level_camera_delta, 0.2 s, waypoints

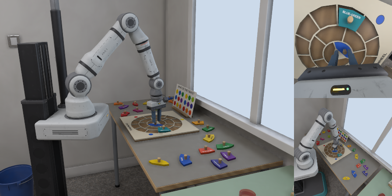R 45 528 1443, -1 100 0, -77 -1 -63, 30. Base. Camera 575, -1 26 97, 100 2 0

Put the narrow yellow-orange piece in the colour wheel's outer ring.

R543486506500513500500
